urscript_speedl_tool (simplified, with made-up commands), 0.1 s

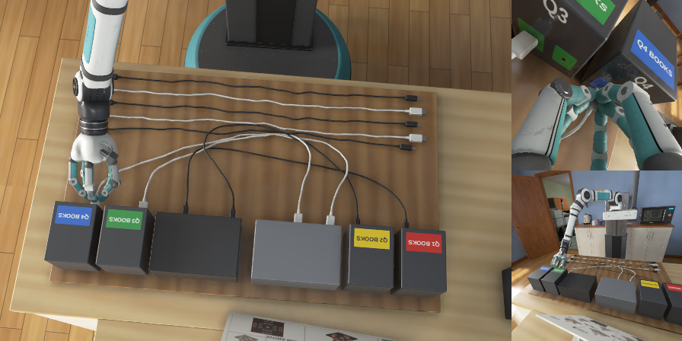R -361 1349 386, -6 59 -80, -94 22 24, 13, tips 0 -15 143, 11 -4 143, 6 9 142, -5 18 145, -14 -11 145. Base. Camera 1412, 0 95 31, 100 0 0

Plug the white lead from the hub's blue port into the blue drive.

speedl(in_tool([0.012, -0.012, -0.006, 0.02, 0.13, -0.01]), a=5)
rq_move(232)
set_thumb([0.000, 0.012, -0.005])
set_index([-0.025, 0.006, -0.011])
set_middle([-0.009, -0.017, -0.012])
set_ring([0.012, -0.015, -0.015])
set_little([0.021, 0.008, -0.006])
set_base([0.000, 0.000, 0.00])
